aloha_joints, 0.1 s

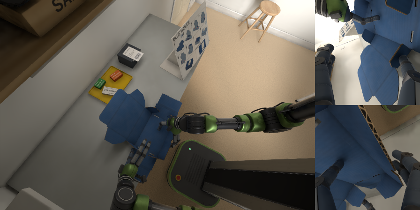R joints -30 -10 102 -20 -58 -109, 429 -2 826, 7 40 -92, -90 42 11, 96, tips 0 -57 145, 12 56 146, -12 56 146. L joints 13 3 90 35 -82 -110, 524 123 920, 13 -94 -31, 34 33 -88, 126, tips 0 75 145, 12 -74 147, -12 -74 147. Torso joints 696. Base. Camera 470 178 1617, 10 -38 -92, -89 -45 9
[0.222, 0.058, 1.577, 0.607, -1.427, -1.916, 1.00, 0.000, 0.075, 0.145, 0.012, -0.074, 0.147, -0.012, -0.074, 0.147, -0.530, -0.177, 1.785, -0.351, -1.009, -1.910, 0.76, 0.000, -0.057, 0.145, 0.012, 0.056, 0.146, -0.012, 0.056, 0.146, 0.696, 0.000, 0.000, 0.000]

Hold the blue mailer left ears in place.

[0.230, 0.099, 1.515, 0.595, -1.486, -1.821, 1.00, 0.000, 0.075, 0.146, 0.012, -0.074, 0.147, -0.012, -0.074, 0.147, -0.503, -0.157, 1.743, -0.292, -1.017, -1.950, 0.84, 0.000, -0.067, 0.144, 0.012, 0.056, 0.146, -0.012, 0.056, 0.147, 0.695, 0.000, 0.000, 0.000]
